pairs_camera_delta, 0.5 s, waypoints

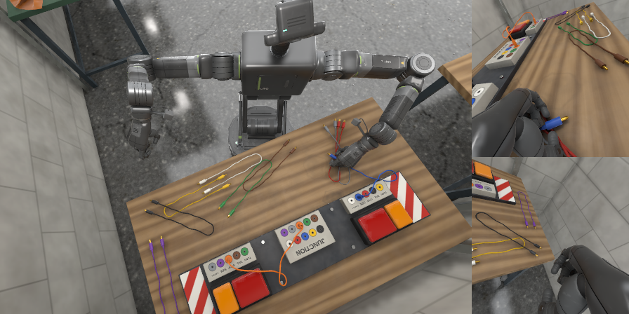R -310 -33 802, 4 31 95, -41 87 -27, 15, tips 17 26 106, 17 68 108, 6 43 74, -10 40 67, -22 39 60. L 451 4 990, -19 13 97, 62 -75 22, 15, tips 17 -26 106, 17 -68 107, 6 -44 74, -10 -40 66, -21 -39 60. Base. Camera 1781, -4 -31 -95

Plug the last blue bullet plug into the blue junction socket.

R: position x=+0 y=+0 z=+0 grip=-1 thumb thumb_x=+0 thumb_y=+0 thumb_z=+0 index index_x=+0 index_y=+0 index_z=-1 middle middle_x=+0 middle_y=+0 middle_z=-1 ring ring_x=+0 ring_y=+0 ring_z=+0 little little_x=+1 little_y=+0 little_z=-1 | L: position x=+0 y=+0 z=+0 rotation rx=+0.0 ry=-0.1 rz=+0.0 grip=-8 thumb thumb_x=+1 thumb_y=-5 thumb_z=+0 index index_x=+1 index_y=+5 index_z=+0 middle middle_x=+0 middle_y=+0 middle_z=+0 ring ring_x=+0 ring_y=+0 ring_z=+0 little little_x=+0 little_y=+0 little_z=+0
